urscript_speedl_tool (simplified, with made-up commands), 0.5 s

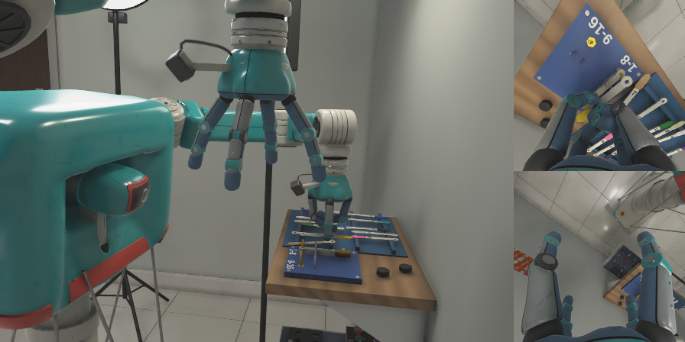R 1 98 484, 0 100 0, 29 0 96, 126, tips 0 -73 123, 72 0 123, 0 72 123, -72 0 123. L 151 303 833, 1 100 0, -99 0 15, 0, tips 0 -12 105, 10 0 122, 0 16 78, -10 0 122. Base. Camera 355, 1 21 98, 100 -3 0

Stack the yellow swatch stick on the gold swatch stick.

right: speedl(in_tool([0.000, 0.000, 0.000, 0.00, 0.00, 0.00]), a=5)
right: rq_move(0)
right: set_thumb([0.000, 0.000, 0.000])
right: set_index([0.000, 0.000, 0.000])
right: set_middle([0.000, 0.000, 0.000])
right: set_ring([0.000, 0.000, 0.000])
left: speedl(in_tool([-0.001, -0.001, 0.044, 0.00, 0.00, 0.00]), a=5)
left: rq_move(255)
left: set_thumb([0.000, 0.000, 0.000])
left: set_index([0.000, 0.000, 0.000])
left: set_middle([0.000, 0.000, 0.000])
left: set_ring([0.000, 0.000, 0.000])
set_base([0.000, 0.000, 0.000])
